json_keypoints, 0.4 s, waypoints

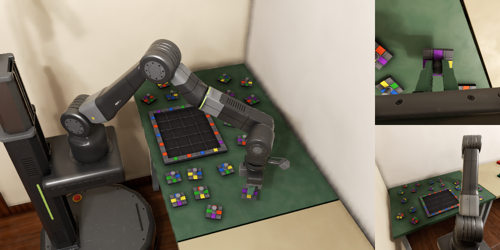R 557 -406 69, 0 0 -100, -37 -93 0, 14. Base. Camera 143 -1078 1079, 20 70 -69, 96 -28 0
{"arm": {"points": [556.8, -406.4, 189.4, 563.1, -390.2, 69.5, 550.3, -421.9, 69.4]}, "base": [0.0, 0.0, 0.000]}

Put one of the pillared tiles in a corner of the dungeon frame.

{"arm": {"points": [541.9, -254.5, 210.9, 538.1, -235.3, 91.6, 535.4, -264.4, 90.6]}, "base": [-0.1, 0.0, 0.000]}
